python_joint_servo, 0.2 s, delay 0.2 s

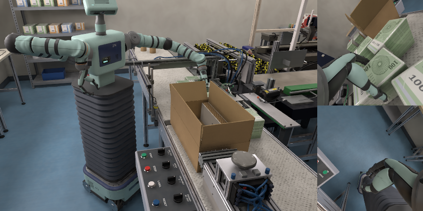R joints 62 111 -51 129 -98 98 -48, 338 -345 335, 37 53 -76, -44 -63 -65, 24, tips 12 21 104, 18 58 105, 3 58 105. L joints 36 76 -50 61 146 -57 -56, 490 509 113, 4 -3 -100, -77 64 -5, 81, tips 13 14 102, 18 -89 104, 4 -90 105. Torso joints 319. Base. Camera 1199 -980 780, -54 71 -46, 80 60 0
right.servo_j([1.089, 1.945, -0.897, 2.258, -1.715, 1.704, -0.837])
right.gripper.move(0.024)
right.move_thumb(0.012, 0.021, 0.104)
right.move_index(0.018, 0.058, 0.105)
right.move_middle(0.003, 0.058, 0.105)
left.servo_j([0.633, 1.325, -0.864, 1.070, 2.541, -0.997, -0.970])
left.gripper.move(0.081)
left.move_thumb(0.013, 0.014, 0.102)
left.move_index(0.018, -0.089, 0.104)
left.move_middle(0.004, -0.090, 0.105)
torso.move(0.319)
base.move(0.000, 0.000, 0.000)

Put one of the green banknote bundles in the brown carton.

right.servo_j([1.090, 1.945, -0.897, 2.259, -1.715, 1.704, -0.836])
right.move_thumb(0.013, 0.021, 0.104)
right.move_middle(0.004, 0.058, 0.105)
left.gripper.move(0.069)
left.move_thumb(0.013, 0.005, 0.105)
left.move_index(0.018, -0.078, 0.106)
left.move_middle(0.004, -0.075, 0.105)
